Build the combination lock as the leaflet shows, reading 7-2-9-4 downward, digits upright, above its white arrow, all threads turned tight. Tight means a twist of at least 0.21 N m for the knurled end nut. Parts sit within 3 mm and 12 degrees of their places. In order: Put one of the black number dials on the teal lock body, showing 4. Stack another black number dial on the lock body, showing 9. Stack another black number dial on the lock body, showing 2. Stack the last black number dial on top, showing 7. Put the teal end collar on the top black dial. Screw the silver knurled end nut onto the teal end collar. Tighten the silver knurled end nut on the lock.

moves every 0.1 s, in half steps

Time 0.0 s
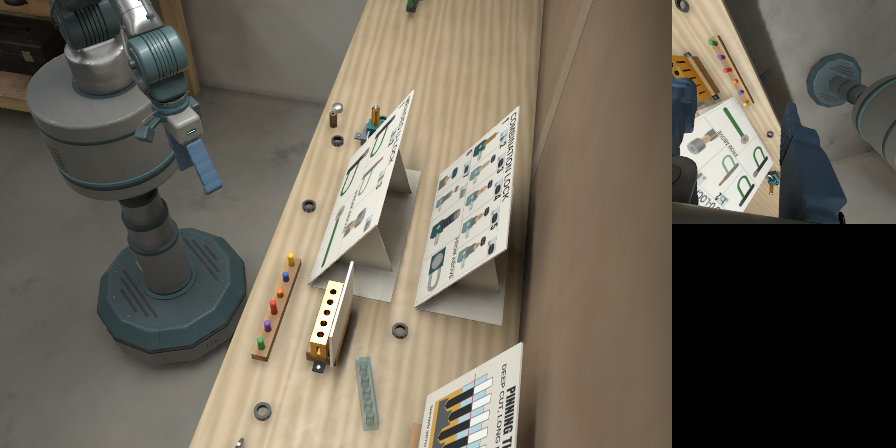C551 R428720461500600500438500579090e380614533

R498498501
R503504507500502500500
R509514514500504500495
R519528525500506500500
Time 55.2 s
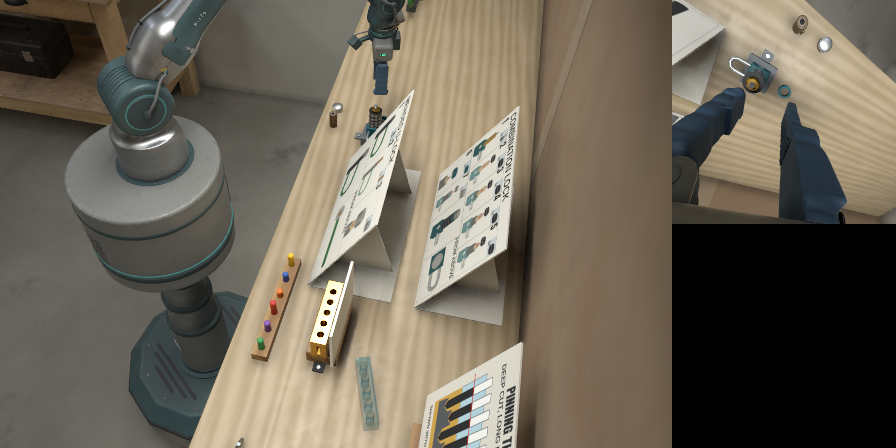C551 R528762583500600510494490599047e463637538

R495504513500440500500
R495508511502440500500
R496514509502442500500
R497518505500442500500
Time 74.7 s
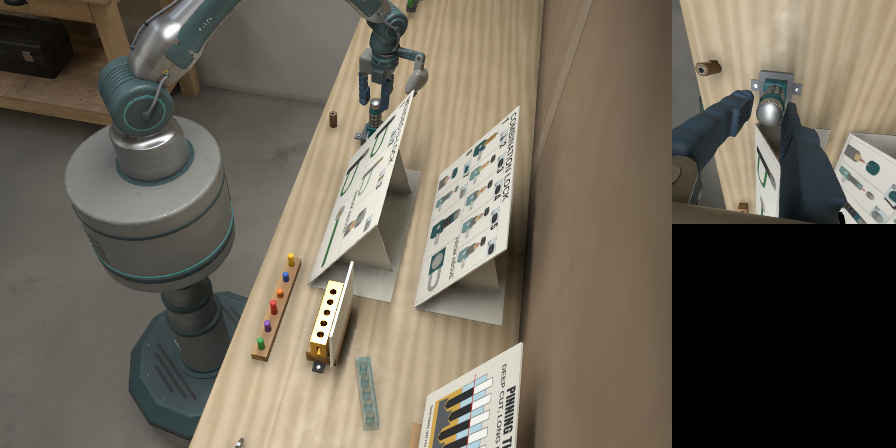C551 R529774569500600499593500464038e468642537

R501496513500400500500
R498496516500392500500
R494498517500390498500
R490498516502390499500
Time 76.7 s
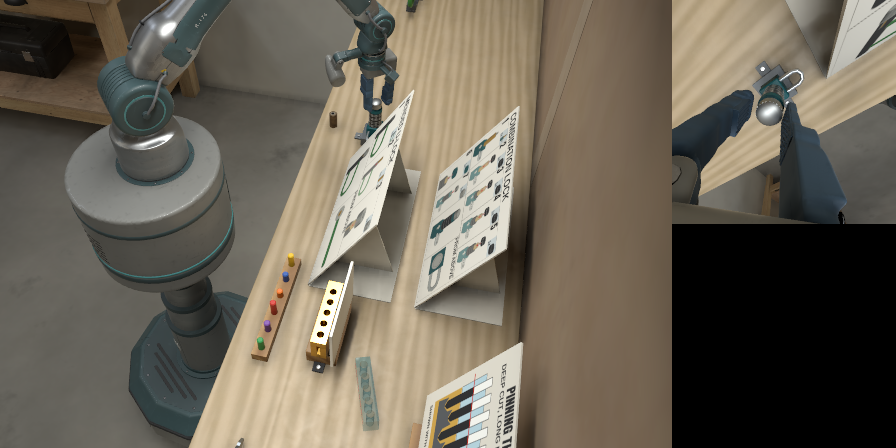C551 R522774568499600501413500450038e465638537

R508498485499390498500
R511498488499390498500
R512498493500394500500
R511500496500410500500
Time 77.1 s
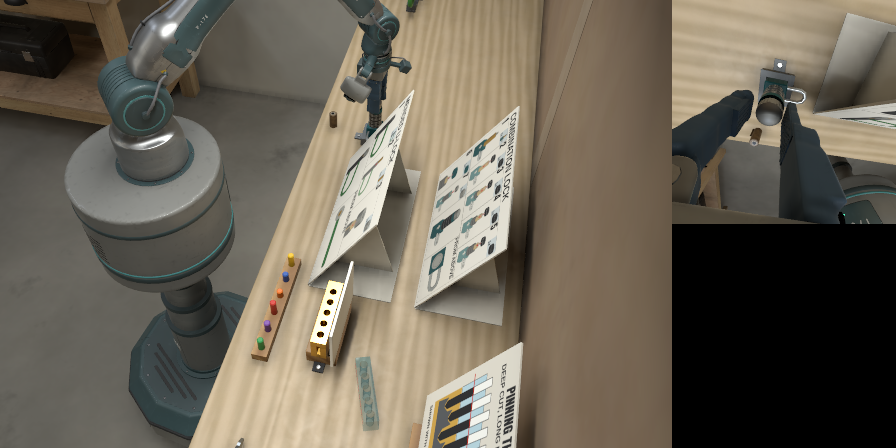C551 R524774566499600500474500403038e466639536

R508502502500430500479
R503500503500460498500
R500498502500486498500
hold
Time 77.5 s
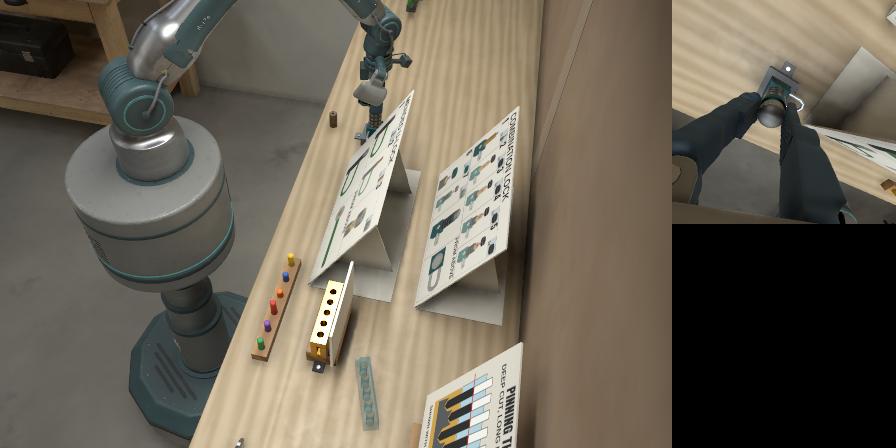C551 R525774567500600500499500400029e467640536

hold
R498496500500500500500
R496496499500504500500
R494496499500526500500
R490496500500554500500
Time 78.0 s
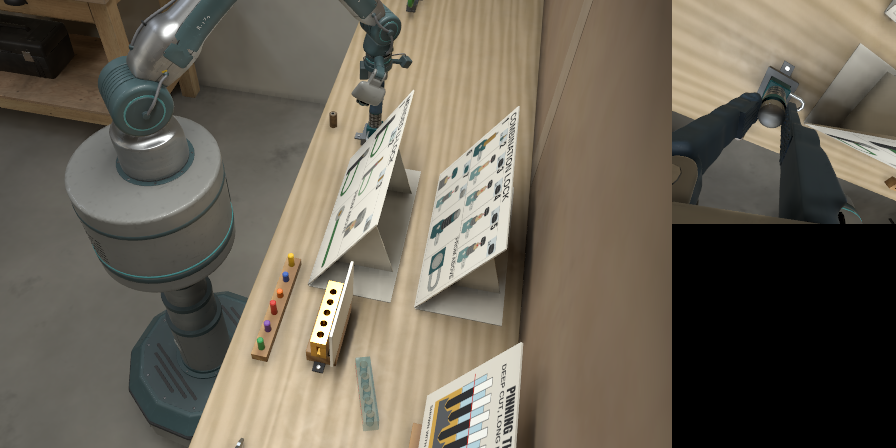C551 R525774567500600500492500400029e467640536

R487496503500582500500
R487496505500600500500
R486496507500608500500
R488496509500610500500
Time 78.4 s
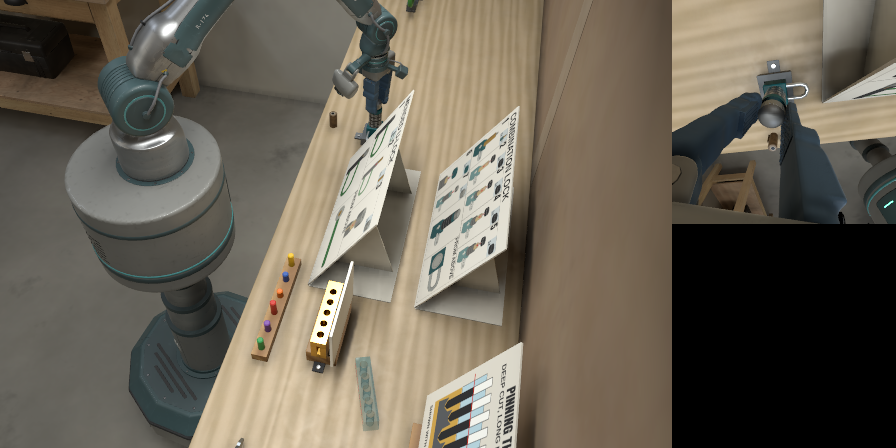C551 R523774568500600500430500428029e466639537

R489496512502610500500
R493496513502610500500
R495496513502610500500
R499496514502610500500
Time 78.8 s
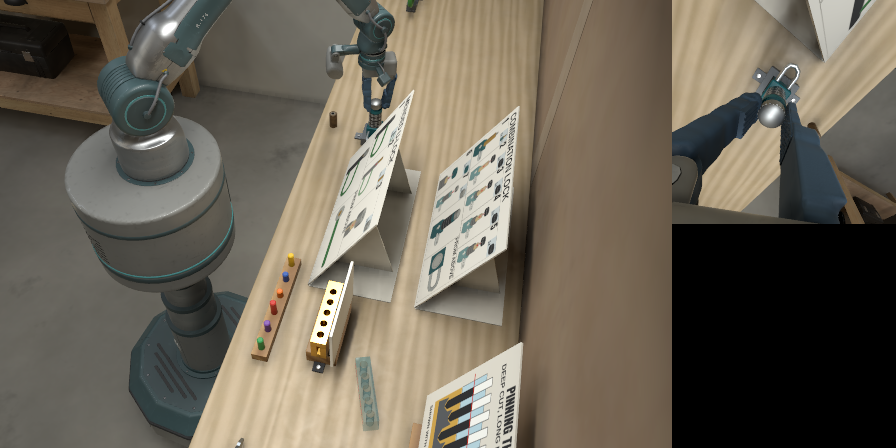C551 R522774571500600500400500501029e465639538

R501496513500610500500
R504496511500608500500
R506496510502608500500
R506496508502610500500
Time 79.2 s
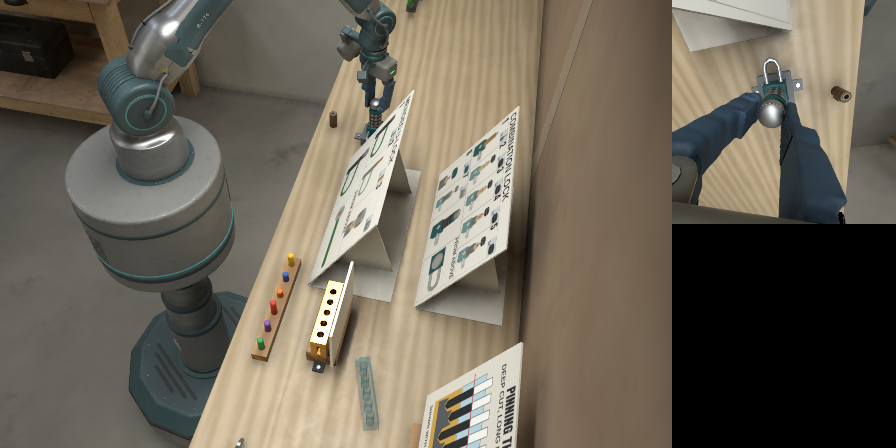C551 R523774573500600500431500573029e466640539

R509496506500610500500
R509498504500610500500
R510498500500610500500
R511496498500610498500
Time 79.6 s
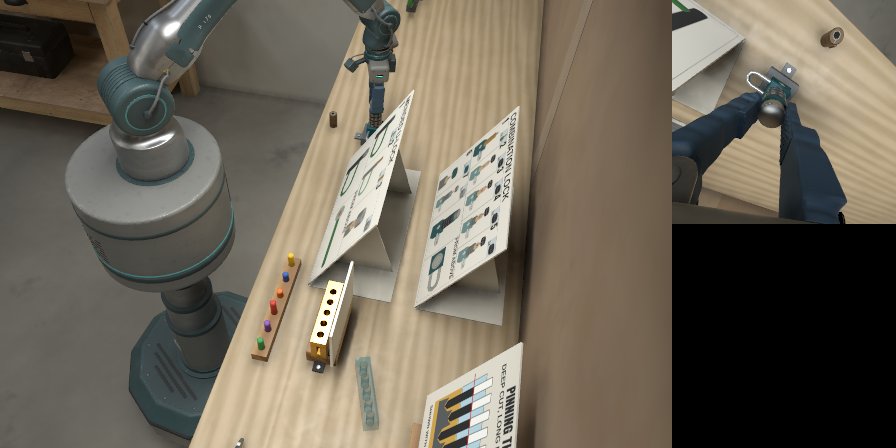C551 R526775574500600500505500600029e467642540

R510498494500610500500
R510498492500610500500
R509498490498610500500
R505498487498610500500
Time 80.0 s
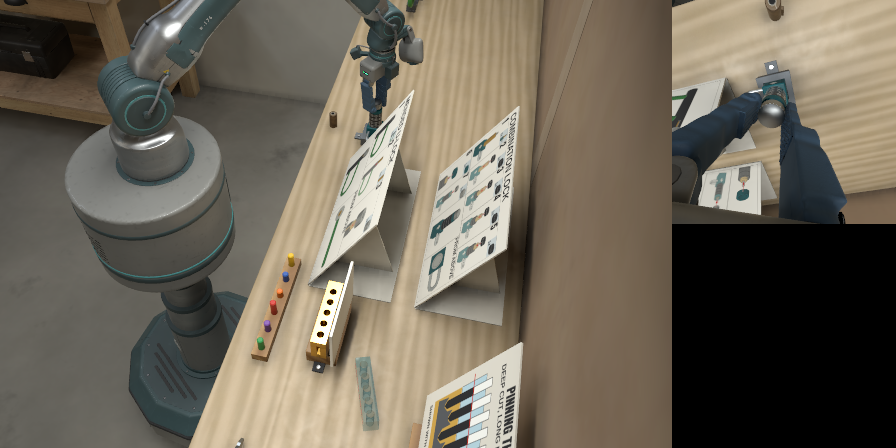C551 R528775573500600500576500565029e468643539

R503496486498610500500
R500498484498610500500
R497498485498610501500
R495498485500608502500
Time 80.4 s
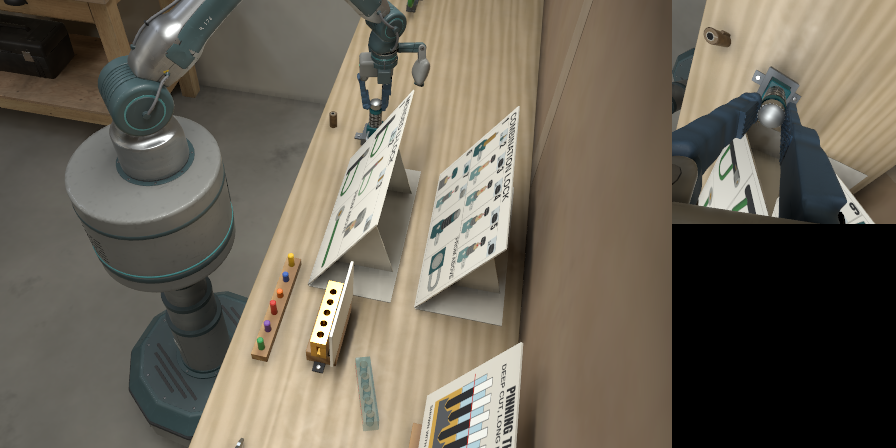C551 R529775570500600500599500490029e469643538

R493498488500592502500
R492496490498570501510
R493496494498540501509
R495498497
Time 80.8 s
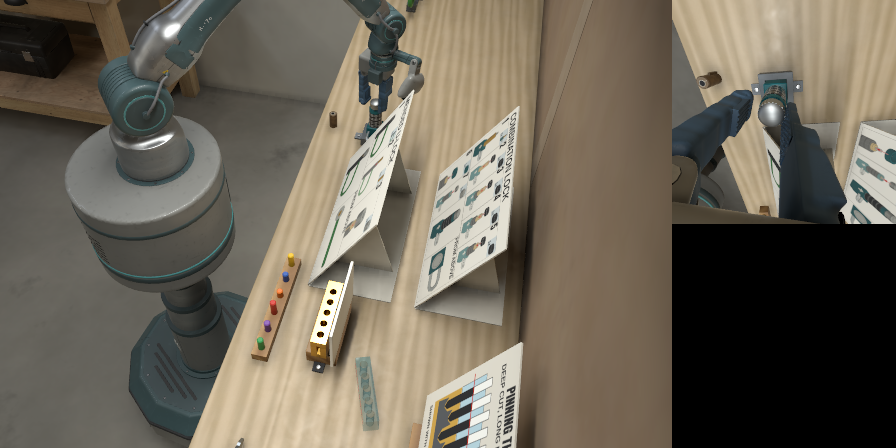C551 R528774568500600499581500441039e468642537

R498498500500502500500
R498498500500496500500
R501498502500474500500
R505496505500446500500
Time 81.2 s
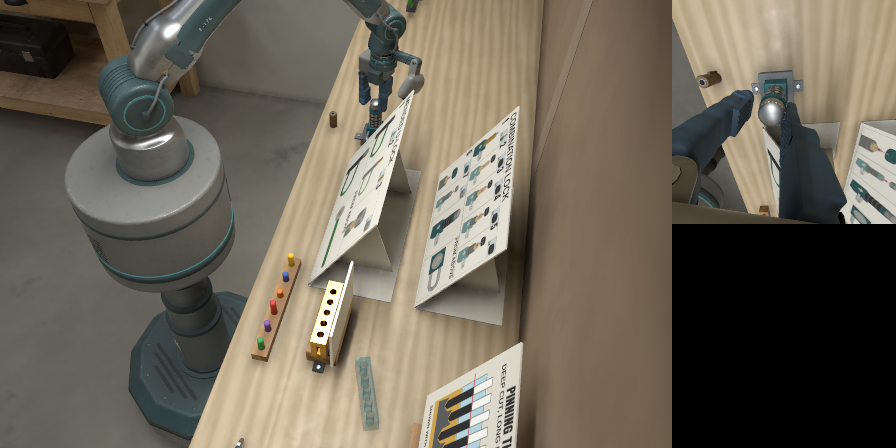C551 R529774568500600499585500447038e469642537

R506496510500418500500
R503496513500398500500
R498498516500392498500
R494498517502390499500
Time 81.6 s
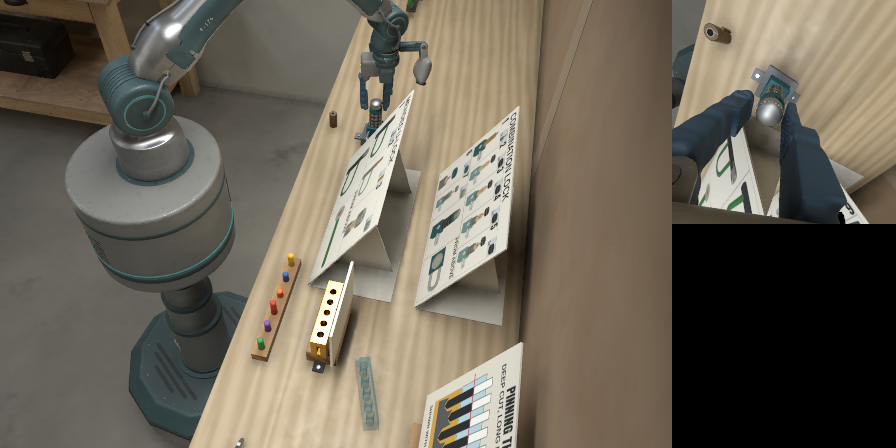C551 R530774571500600499599500512038e469643538

R490498516502390500500
R489496514500390500500
R487498511500390498500
R486498509500398498500
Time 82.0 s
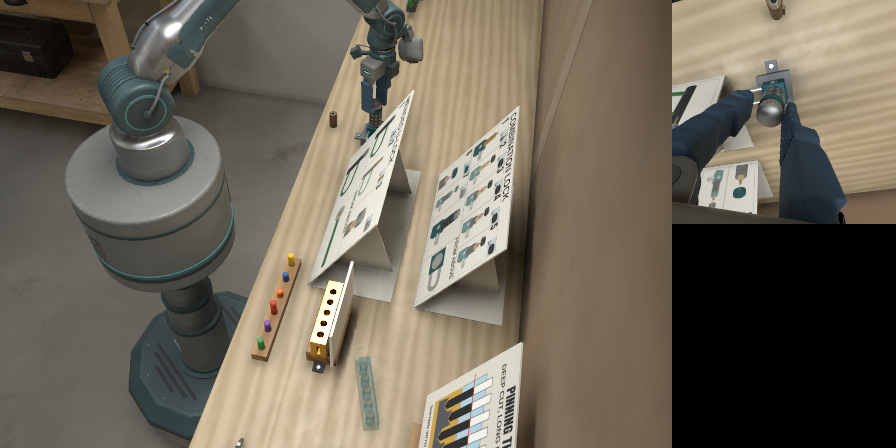C551 R528774574501600500559500581038e468643540

R489498504500436500500
hold
hold
hold
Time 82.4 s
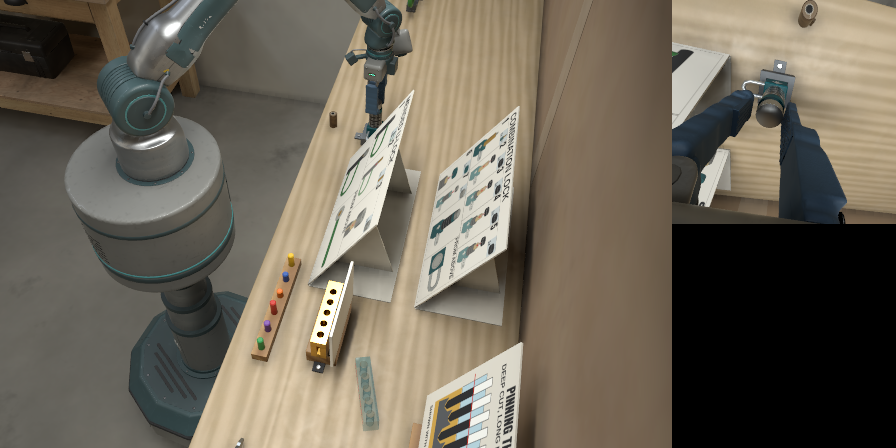C551 R527775575501600500534500594038e467643540

R492496500500456500500
R484496500500410500500
R480496499500390500500
R481498495500390500500
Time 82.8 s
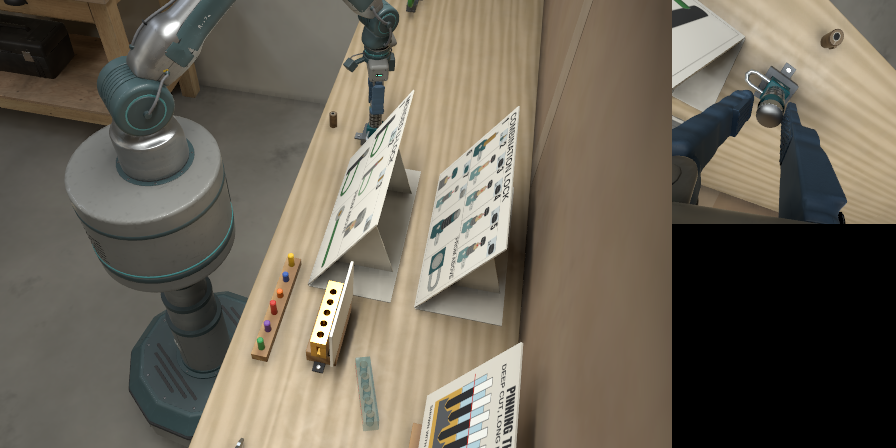C551 R524774575500600500483500599038e466641540

R483498492500390500500
R486498491500390500500
R489498487500390500500
R489498485500390500500
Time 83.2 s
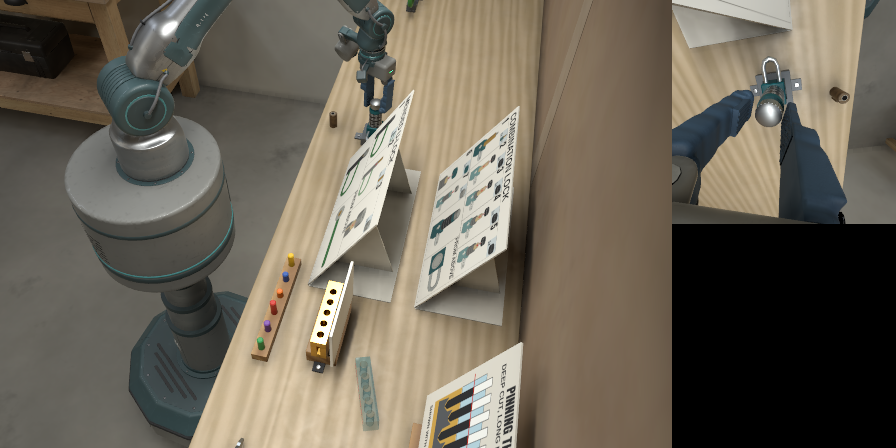C551 R522774573500600500417500555038e465640539

R491498484500392500500
R496496483500392500500
R500496482500390500500
R502498482500390500500
